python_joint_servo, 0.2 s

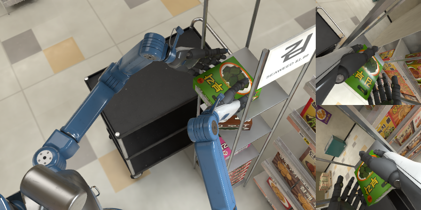R joints 100 21 -52 91 -113 84 -39, 795 89 1505, 32 91 -26, 73 -41 -54, 67, tips 97 125 123, 48 205 136, 8 221 141, -32 208 135, -70 174 119. L joints 92 29 -33 91 69 -98 129, 804 108 1513, 33 -90 -29, -66 -44 61, 68, tips 98 -125 123, 48 -205 135, 8 -223 138, -33 -210 133, -70 -176 117. Torso joints 341. Camera 308 -475 2728, 18 43 -88, 87 -49 -6
right.servo_j([1.743, 0.361, -0.904, 1.595, -1.977, 1.461, -0.678])
right.gripper.move(0.067)
right.move_thumb(0.097, 0.125, 0.123)
right.move_index(0.048, 0.205, 0.136)
right.move_middle(0.008, 0.221, 0.141)
right.move_ring(-0.032, 0.208, 0.135)
right.move_little(-0.070, 0.174, 0.119)
left.servo_j([1.604, 0.506, -0.577, 1.586, 1.212, -1.706, 2.243])
left.gripper.move(0.068)
left.move_thumb(0.098, -0.125, 0.123)
left.move_index(0.048, -0.205, 0.135)
left.move_middle(0.008, -0.223, 0.138)
left.move_ring(-0.033, -0.210, 0.133)
left.move_little(-0.070, -0.176, 0.117)
torso.move(0.341)

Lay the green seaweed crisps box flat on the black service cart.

right.servo_j([1.740, 0.360, -0.895, 1.598, -1.969, 1.452, -0.677])
right.gripper.move(0.058)
right.move_thumb(0.089, 0.130, 0.121)
right.move_index(0.048, 0.204, 0.137)
right.move_middle(0.008, 0.216, 0.147)
right.move_ring(-0.032, 0.204, 0.140)
right.move_little(-0.069, 0.173, 0.120)
left.servo_j([1.602, 0.502, -0.564, 1.584, 1.225, -1.699, 2.244])
left.gripper.move(0.064)
left.move_thumb(0.097, -0.125, 0.122)
left.move_index(0.048, -0.204, 0.136)
left.move_middle(0.008, -0.219, 0.143)
left.move_ring(-0.032, -0.206, 0.138)
left.move_little(-0.070, -0.175, 0.118)
